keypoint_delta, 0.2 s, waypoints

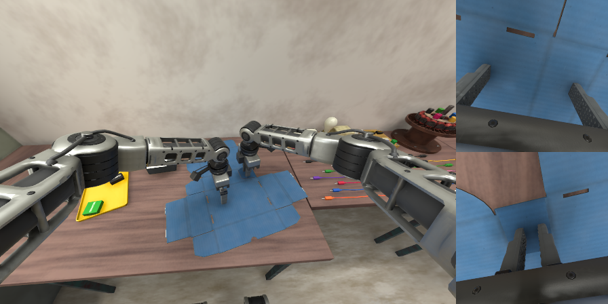R 80 513 418, 1 100 0, 30 0 -95, 18. L -33 523 341, 0 100 0, -30 0 95, 110. Base. Camera 538, 0 69 72, 100 0 0

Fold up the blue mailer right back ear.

R498508502501499494499499503 L500521499498500504500500496 B500500500
